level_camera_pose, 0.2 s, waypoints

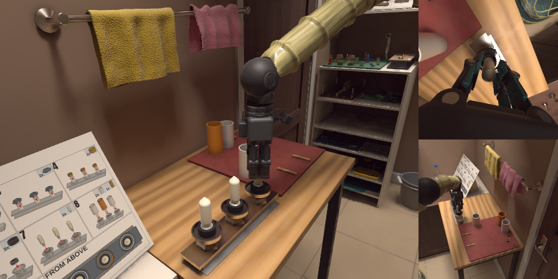R 103 359 609, 0 100 0, -3 0 -100, 33. Camera 1315, -2 41 91, 100 6 0
R526590402500600500497500400033

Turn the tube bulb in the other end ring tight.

R526590402500600500544500410033
